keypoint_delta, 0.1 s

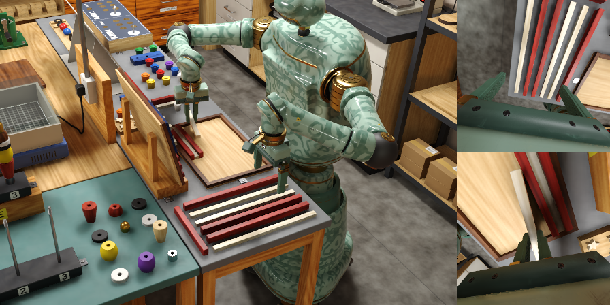R -94 1042 1693, 1 100 0, -97 1 -26, 15. L 140 944 1245, 1 100 1, -47 -1 88, 110. Base. Camera 1101, 2 57 82, 100 -3 0

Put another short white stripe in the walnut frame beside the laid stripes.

R511501465485500498516500500 L500500500500500500500501500 B500500500
